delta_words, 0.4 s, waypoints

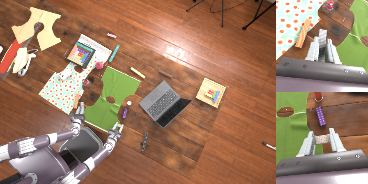R -155 1293 -74, 27 70 67, 93 0 -37, 38. L -462 1287 57, -1 61 79, 100 1 1, 20. Base. Camera 2226, -1 99 15, 100 1 0

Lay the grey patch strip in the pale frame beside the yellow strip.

R left 1 away 1 close 10 L left 1 away 1 tipaway 0 close 20 B502484506
